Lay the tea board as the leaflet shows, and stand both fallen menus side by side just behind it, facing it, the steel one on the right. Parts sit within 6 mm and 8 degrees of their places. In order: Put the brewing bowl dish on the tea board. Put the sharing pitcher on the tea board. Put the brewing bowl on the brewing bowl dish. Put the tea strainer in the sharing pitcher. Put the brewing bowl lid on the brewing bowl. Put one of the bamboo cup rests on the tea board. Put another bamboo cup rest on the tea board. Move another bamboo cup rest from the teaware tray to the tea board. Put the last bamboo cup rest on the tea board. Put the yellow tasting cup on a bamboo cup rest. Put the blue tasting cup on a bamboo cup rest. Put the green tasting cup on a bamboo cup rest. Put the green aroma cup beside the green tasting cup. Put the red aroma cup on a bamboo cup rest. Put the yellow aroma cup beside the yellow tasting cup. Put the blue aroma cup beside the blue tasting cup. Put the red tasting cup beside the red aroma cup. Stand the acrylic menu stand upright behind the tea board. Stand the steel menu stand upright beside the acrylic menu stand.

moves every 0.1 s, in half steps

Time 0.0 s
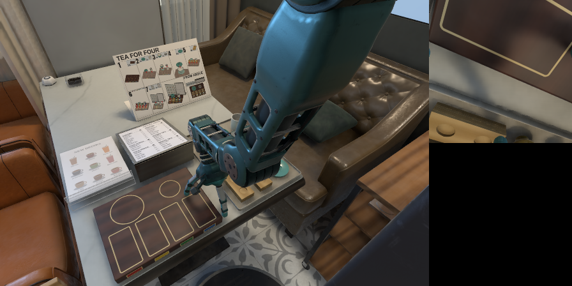C544 R499673364500600500453500588148t500416653i573542653m427542653e517589325

R498500500
R495498505503496505500t500506500i495497500m505497500
R484494517507488511500t500512500i490494500m510494500
R469488531513478517500i490494500m510494500
R455484542516468523500t500509500i491495500m509495500
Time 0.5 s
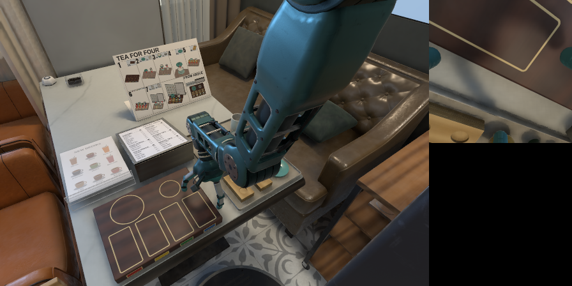C544 R494671369489599506443489582129t500427653i563536653m437536653e517589325

R448478546518460524500t500506500i491495500m509495500
R444472547523456525500t500505500i491495500m509495500
R445466543523454527500t500505500i491495500m509495500
R448464538523452525500t500507500i497498500m503498500
R449462534524450521500t500508500i497498500m503498500
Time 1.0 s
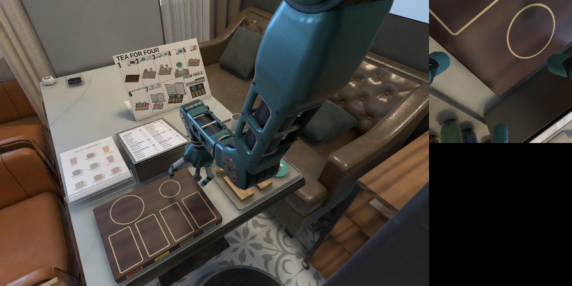C544 R478663381462591515421460546106t500437653i552530653m448530653e517589324

R451462527525448516500t500500501i495497500m505497500
R457464519524448513500t500508500i482490498m518490498
R462464514523448511500t500501500i500500499m500500499
R469466508525446508500t500507499i496498500m504498500
R474470502524446504500t500499499i509505500m491505500
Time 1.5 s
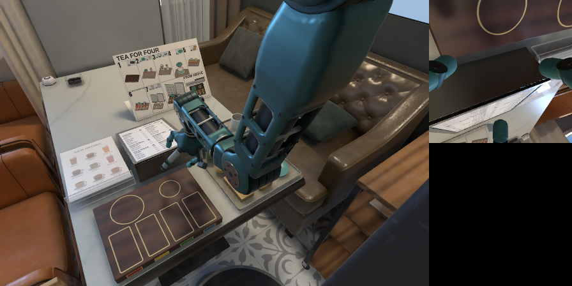C544 R467653385446584511416447492091t500443653i545526652m455526652e517589322

R481474497523446500500
R486478493520446499500i505503500m495503500
R491484490521446495500
R498490484520444491500
R505494480520446489500
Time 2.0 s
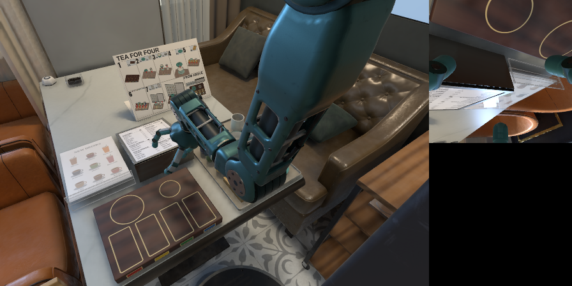C544 R465648382448585499431457442100t500441652i550529652m450529652e519590318

R512498481519446487500
R517504479518446483500
R522506480518448481500
R528508479517450479500
R532510480517448477500
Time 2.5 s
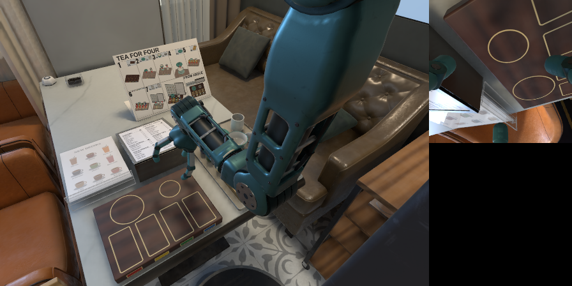C544 R471650377467594492464480409100t500441652i550529652m450529652e522591312

R534512481516448475500
R537512484516450473500
R540510486514454474500
R536508489514458474500
R531506492511466479500
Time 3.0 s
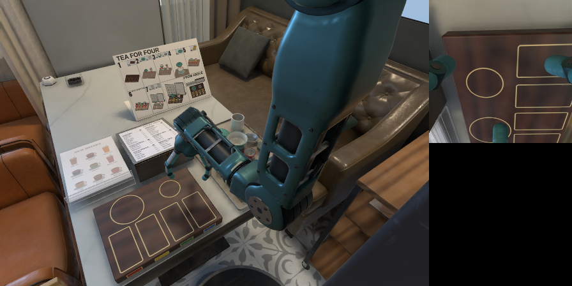C544 R482652373494600497504497400100t500441652i550529652m450529652e527591306

R524504496508474483500
R514502499506484490500
hold
hold
R500500500
B500500498
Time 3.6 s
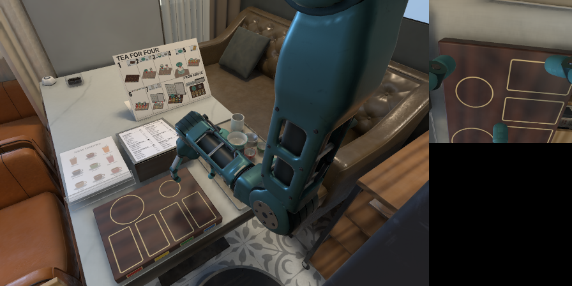C544 R485653373500600500514500401100t500441652i550529652m450529652e529591304

B500500493
B500500485
B500500477
B500500470
B500500463
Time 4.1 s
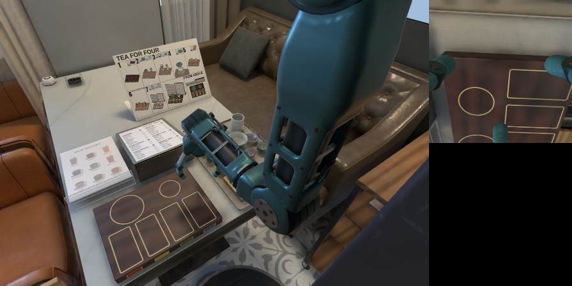C544 R490653376500600500507500400100t500441652i550529652m450529652e530591304

B500500457
R502500500 B500500451
B500500445
B500500439
R500500502 B500500434
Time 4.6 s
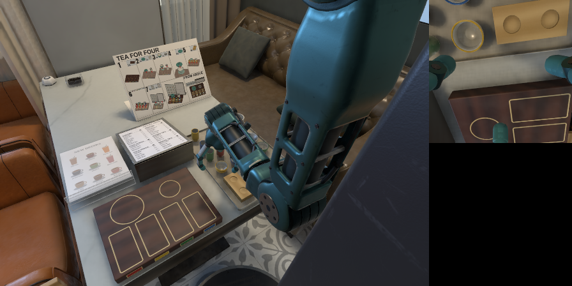C544 R508653383500600500488500401100t500441652i550529652m450529652e532591305

B500500431
B500500427
B500500423
B500500420
B500500418
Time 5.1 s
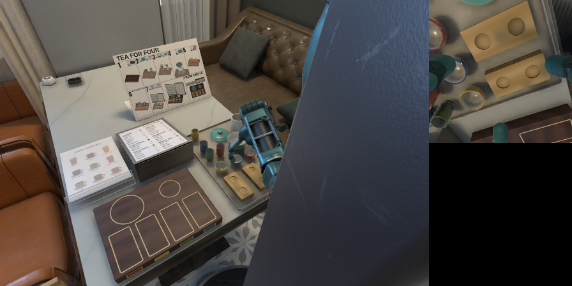C544 R535653387500600500460500408100t500441652i550529652m450529652e537591305

B500500417
B500500416
B500500416
B500500417
B500500418
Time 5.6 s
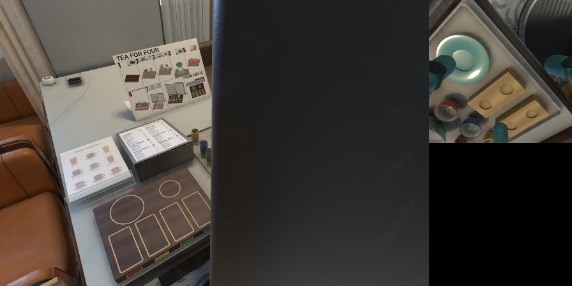C544 R565653382500600500434500425100t500441652i550529652m450529652e541591304

B500500420
B500500422
B500500426
B500500430
B500500434
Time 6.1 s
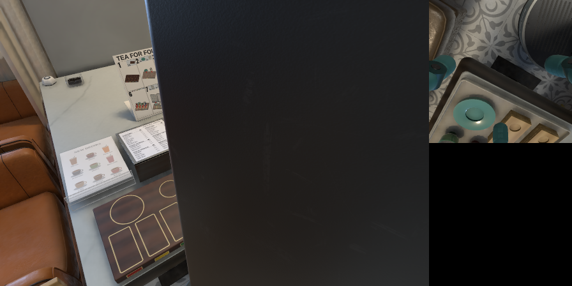C544 R590653369500600500415500447100t500441652i550529652m450529652e545591301

B500500439
B500500444
B500500450
B500500457
B500500464
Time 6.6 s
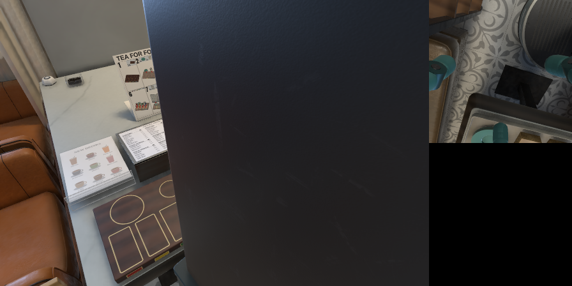C544 R605653356500600500406500465100t500441652i550529652m450529652e547591299

B500500470
R498500500 B500500477
B500500484
B500500492
B504500498
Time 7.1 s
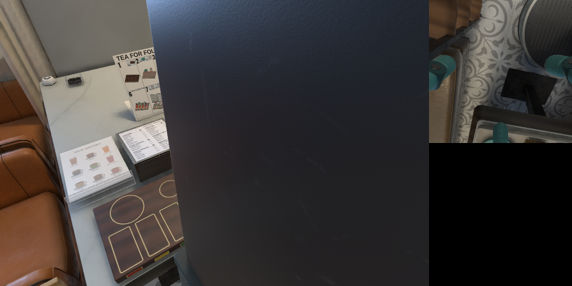C544 R610653350500600500404500473100t500441652i550529652m450529652e548591298

B517500501
B533500501
B544500500
B546500500
B540500500
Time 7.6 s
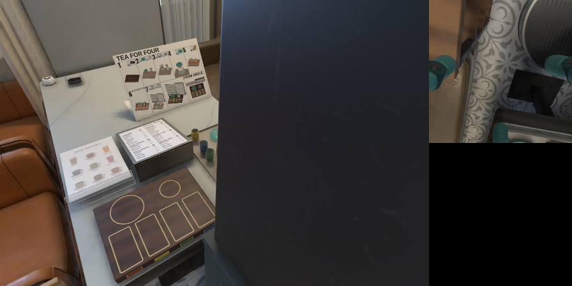C544 R624653361500600500404500473100t500441652i550529652m450529652e561591308

R498498499 B526500500
B510500501
B501500507
B499500518
B499500530
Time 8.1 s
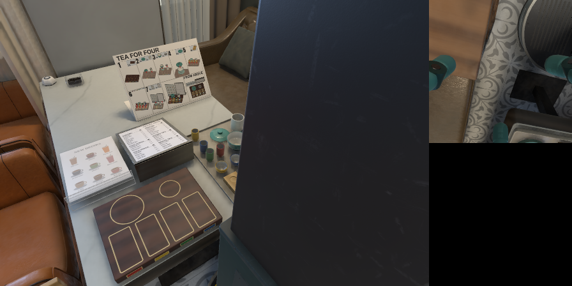C544 R627652366500600501404500471100t500441652i550529652m450529652e567591312

R506504507 B500500541
B500500550
B500500559
R496498499 B500500566
B500500572
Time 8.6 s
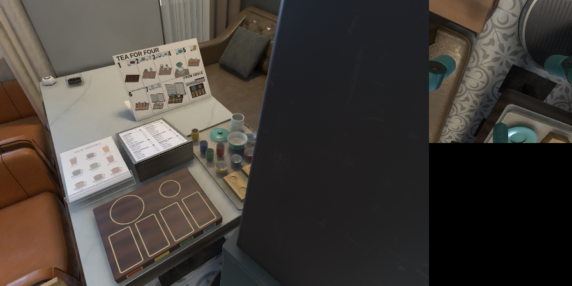C544 R614653380500600500412500452100t500441652i550529652m450529652e565591315

B500500575
B500500577
B500500578
R500500500 B500500578
B500500575
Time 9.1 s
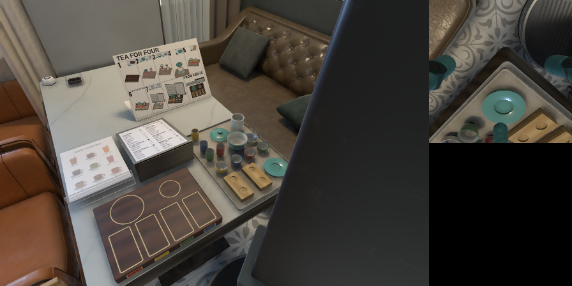C544 R590653394500600500430500429100t500441652i550529652m450529652e562591317

B500500570
B500500564
B500500556
B500500548
R502500500 B500500538
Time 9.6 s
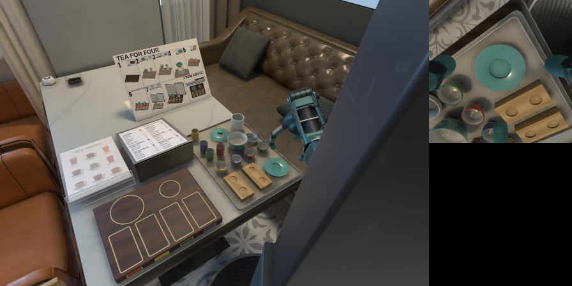C544 R569653399500600500446500416100t500441652i550529652m450529652e558591319

B500500527
B500500516
R502500500
hold
hold
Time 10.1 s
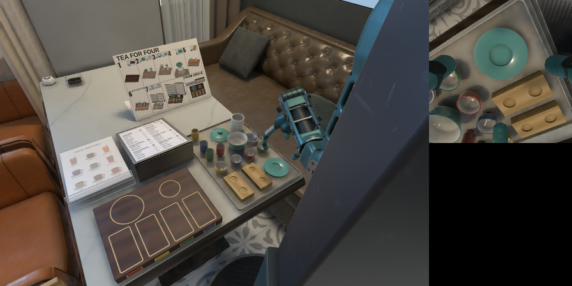C544 R563653400500600500453500412100t500441652i550529652m450529652e557591319

hold
hold
R500478500
R500456500
R500440500
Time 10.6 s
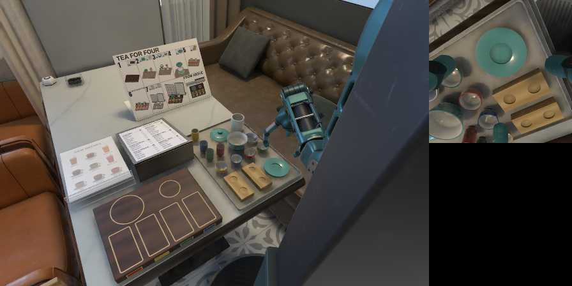C544 R563648400500600500452500412100t500441652i550529652m450529652e557591318

R498432500
R498442500
R498460500
R500480500
R500494500
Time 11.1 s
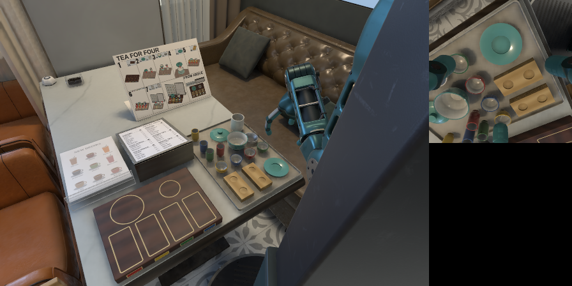C544 R563635400500600500453500412100t500441652i550529652m450529652e557591320

hold
hold
R500504500
R500512500e500512502
R500526500e500528502
R500538500e500540502
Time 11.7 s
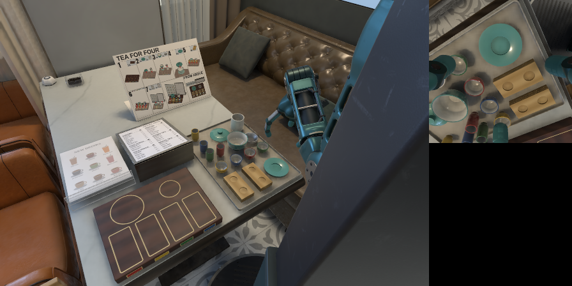C544 R563639400500600500453500412100t500441652i550529652m450529652e557594320

R500546500e500542500
R500552500e500542498
R500548500e500542500
R500542500e500542500
R500540500e500542500
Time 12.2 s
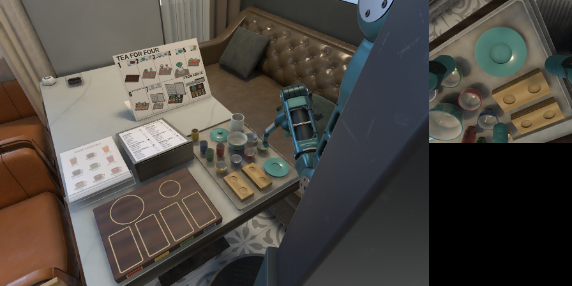C544 R563651400500600500453500412100t500441652i550529652m450529652e557605320

R500542500e500542500
R500542500e500542500
R500542500e500542500
R500540500e500542500
R500542500e500542500
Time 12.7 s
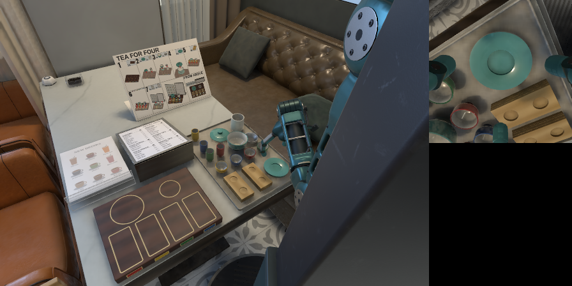C544 R563663400500600500453500412100t500441652i550529652m450529652e557617320

R500542500e500542500
R500534500e500542502
R500520500e500536502
R500508500
hold
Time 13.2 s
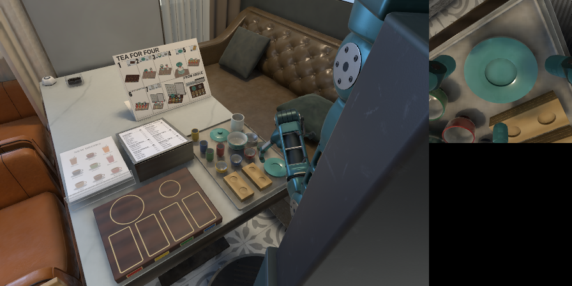C544 R563670400500600500453500412100t500441652i550529652m450529652e557626320

hold
hold
R500504500
R500522500500498498500
R500540498
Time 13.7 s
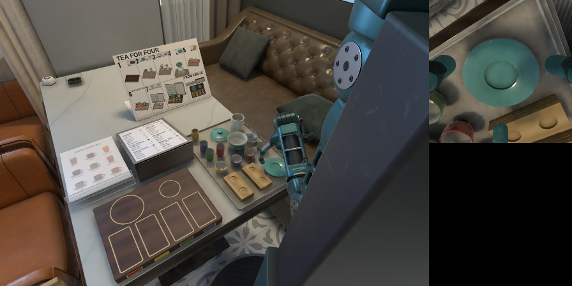C544 R562673400500600500453500412100t500441652i550529652m450529652e557626320

R500544498
R500538500
R500522500
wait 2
R500500500t500504500i497499500m503499500
Rt500506500i496497500m504497500
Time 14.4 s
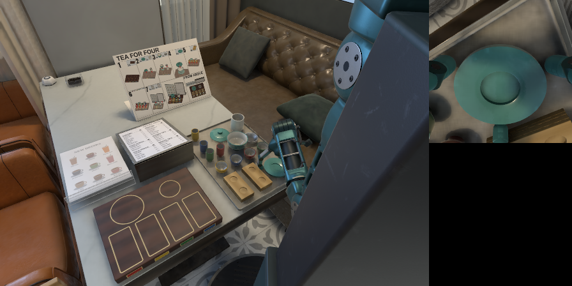C544 R562680400501600500453500412100t500441652i550529652m450529652e557626319

hold
Rt500504500i496497500m504497500
Rt500502500i497498500m503498500
Rt500506500i491495500m509495500
Rt500511500i486492499m514492499
Rt500512499i485491498m516491498
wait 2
R493478498498500500500
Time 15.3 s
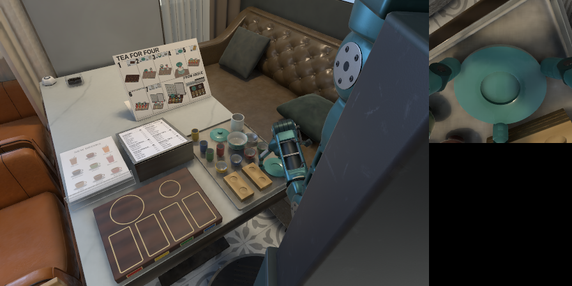C544 R562680400501600500453500412090t500447652i546527652m454527652e557626318

R482454492498498500500
R455444485500496500500
R430448474500494500500
R414464468500494500500
R407480466498494500500
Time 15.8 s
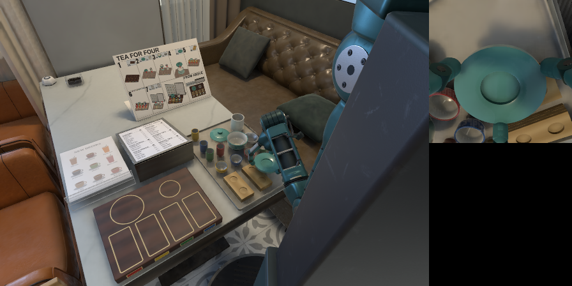C544 R548668395501600500457501410090t500447652i546527652m454527652e559626317

R404492464498492500500
R403496467499492502500
R401498465499494502500
R401500465498494500500
R402502465498492500500
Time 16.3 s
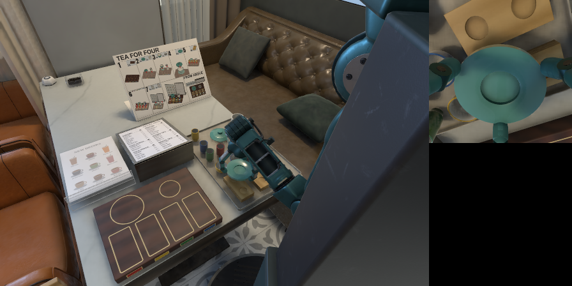C544 R522666385501600500463500407090t500447652i546527652m454527652e559626322

R402500465499492502500
R402498465500492502500
R400500463500492502500
R400500463498492500500
R402498465498492500500
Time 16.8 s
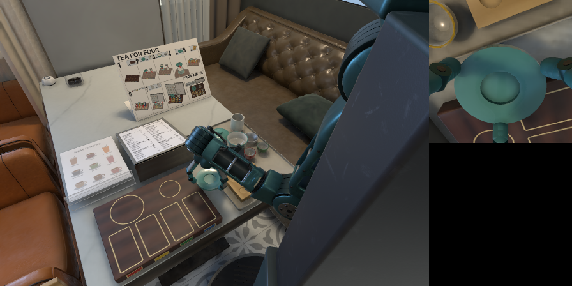C544 R495667375501600500470501405090t500447652i546527652m454527652e546625329

R402498465499492502500
R402500465499494502500
R402500465499494502500
R404498464498492500500
R404498464500492500500
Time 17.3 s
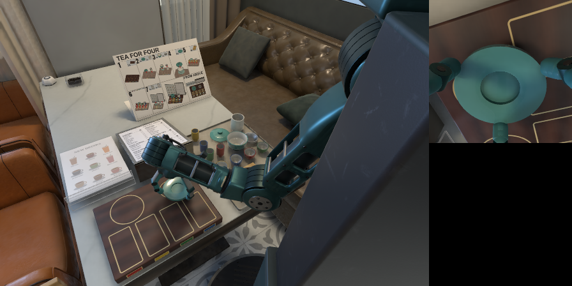C544 R469667365501600500476500403090t500447652i546527652m454527652e527620332

R402498465500492502500
R402498463499492502500
R404498462499492502500
R407500466500492502500
R412506469500494502500
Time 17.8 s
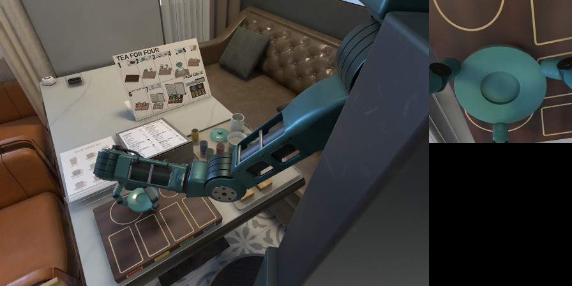C544 R442667355501600500484500401090t500447652i546527652m454527652e505608330

R432512476500496500500
R456518482500496500500
R482514492
hold
hold
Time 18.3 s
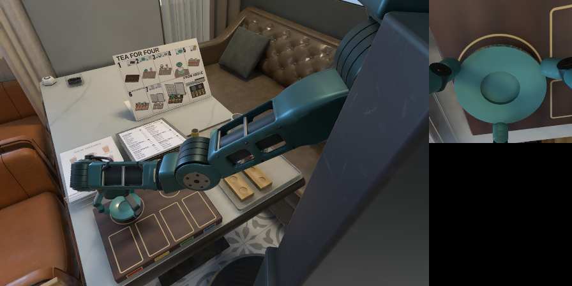C544 R431670352501600500486500401090t500447652i546527652m454527652e493597329

hold
R500506500
R500514500
R500514500
R500512500t500508499i489493499m511493499
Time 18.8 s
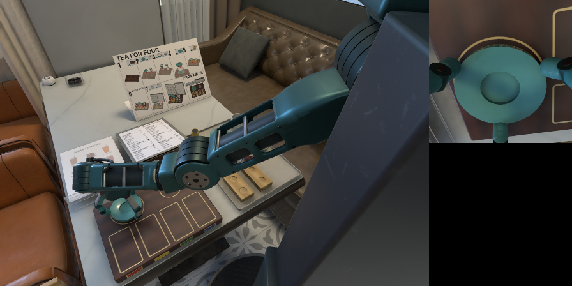C544 R432673352501600500486500401090t500447652i546527652m454527652e492596329

R500506500t500503500i496498500m504498500
Rt500499500i501500500m499500500
Rt500499500i501501500m499501500
Rt500498500i501501500m498501500
Rt500498500i502501500m498501500
Rt500495500i504502500m496502500
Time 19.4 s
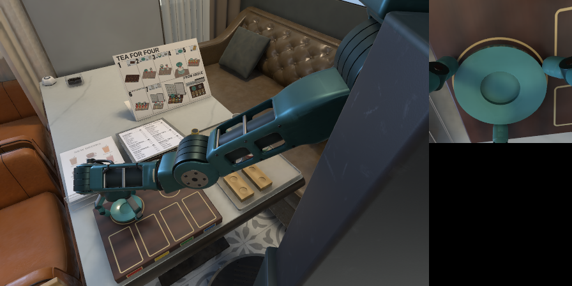C544 R432673352500600500486500401096t500444652i549528653m451528652e492595329

Rt500496500m497502500
Rt500498500i502501500m498501500
hold
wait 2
R503474503
R509450510500502500500t500504500i498499500m502499500
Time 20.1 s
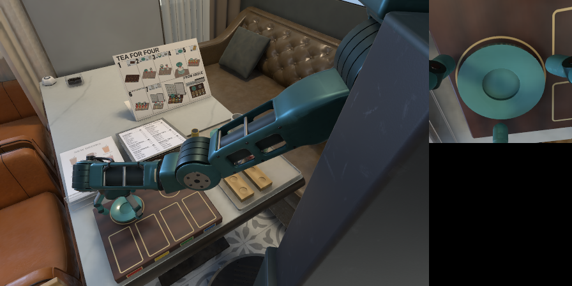C544 R432669352500600500486500401102t500441652i551530653m449530652e493597329

R529442532500506500500t500509500i493496500m507496500
R551442555500510500500t500512500i490494500m510494500
R565454570498514500500t500510500i490494500m510494500
R571470579498514500500t500510500i490494500m510494500
R574480582500514498500t500503500i496498500m504498500
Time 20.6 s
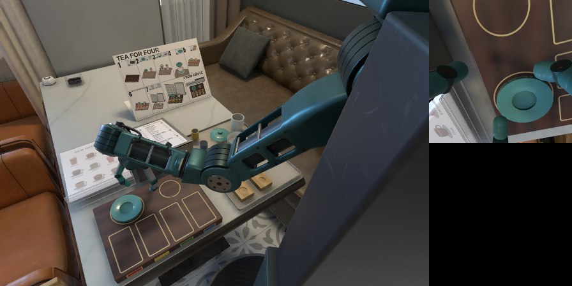C544 R447657369499600499476499403073t500456653i539522653m461523653e505608335

R572486581501516498500
R572490581501516498500t500501500i499499500m501499500
R574492582500516498500t500506499i493496499m507496499
R574496582500516500500t500502500i498499500m502499500
R572498583502514500500t500503499i496498499m504498499
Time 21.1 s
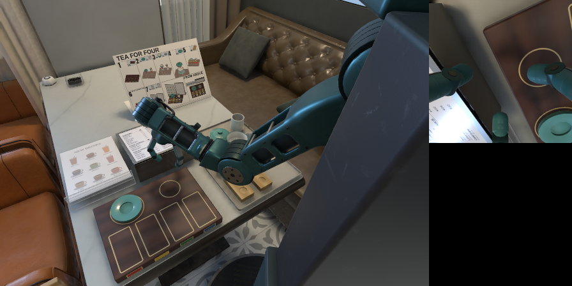C544 R467655391499600499462499408064t500459652i535520652m465520652e516613344

R574500580501514498500t500499500i501501500m499501500
R572498581500516500500
R572500581500516500500
R572500581502514500500
R572500583502514500500
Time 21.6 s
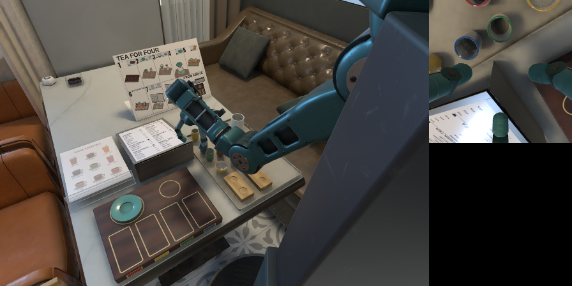C544 R487655413499600499449499414066t500459652i535520652m464521652e524614354

R574500580501516498500
R574500580501516498500
R572500583502514500500
R572500581500514500500
R572500581500516500500
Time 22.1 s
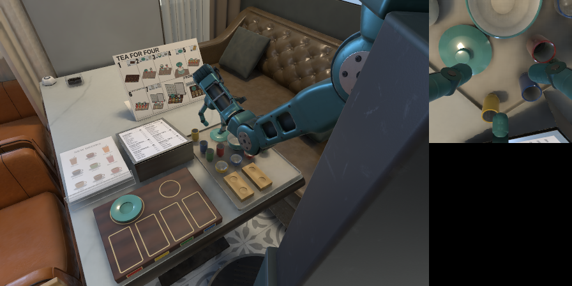C544 R507655436500600499437499422066t500459652i535520652m464521652e530610366

R572500581502516500500
R572502581502514500500
R572506581502514500500
R568514576502514500500
R551524557502512500500
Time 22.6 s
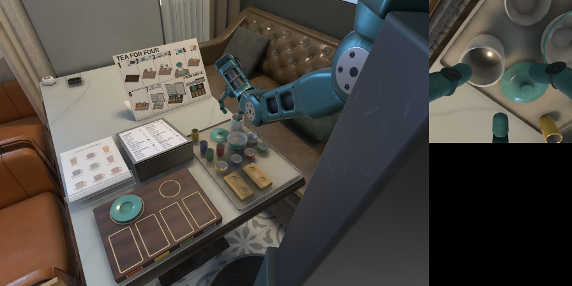C544 R526658457500600499427499431066t500459652i535520652m464521652e535599382

R532528535502508500500
R513518517
R503506505
hold
R500500498
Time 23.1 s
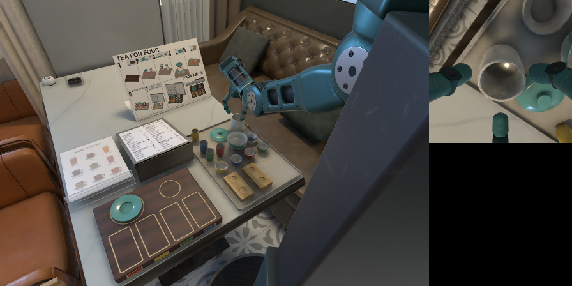C544 R529661460500600500426500433066t500459652i535520652m464521652e536595387

R500504498
R500520498
R500536498
R500538498
R500532498
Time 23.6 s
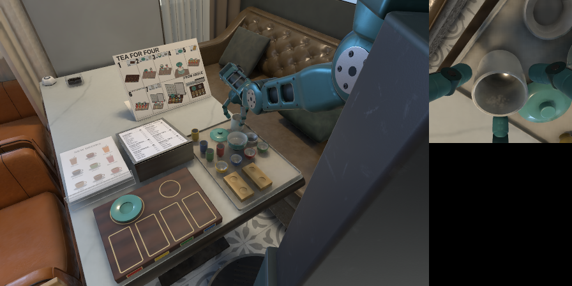C544 R529668460500600499426500433066t500459652i535520652m464521652e536594388

R500518500
hold
hold
Rt500502500i498499500m502499500
Rt500507500i493496500m507496500
Rt500502500i499499500m501500500
